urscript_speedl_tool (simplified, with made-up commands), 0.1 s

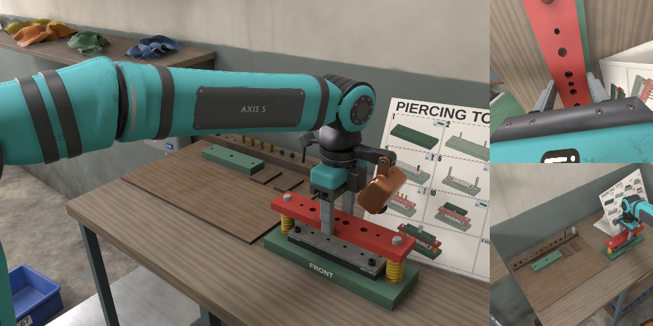R 140 471 687, 0 100 0, 68 0 74, 56. Base. Camera 572, -3 45 89, 100 6 0

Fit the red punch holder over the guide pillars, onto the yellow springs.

speedl(in_tool([0.001, 0.007, 0.006, 0.00, 0.00, 0.00]), a=5)
rq_move(149)
set_base([0.000, 0.000, 0.00])
